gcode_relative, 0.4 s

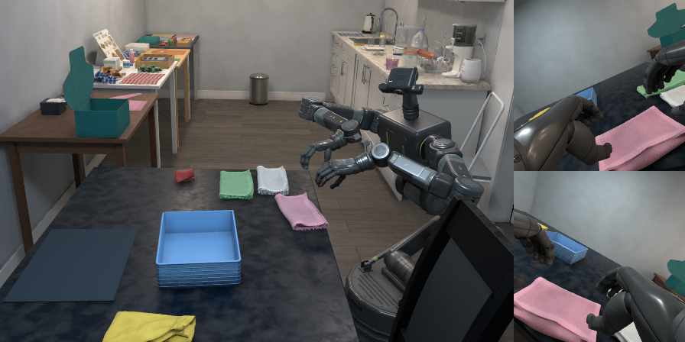R 531 42 913, 44 21 -88, 90 -11 42, 47, tips 15 16 124, 21 77 125, 4 78 126, -13 78 122, -27 80 109. L 548 183 913, 37 -31 -87, -90 12 -42, 46, tips 15 -16 124, 21 -77 125, 4 -77 126, -13 -78 122, -28 -80 109. Base. Camera 1364 1703 1632, -32 -87 -37, -94 33 2

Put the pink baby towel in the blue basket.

T1 G91 G1 X0.3 Y-0.7 Z-0.1 A0.0 B0.0 C0.0 S46.8
T2 G91 G1 X0.3 Y-0.7 Z0.0 A0.0 B0.0 C0.0 S46.3
M100 (base) -1.6 17.7 -0.5
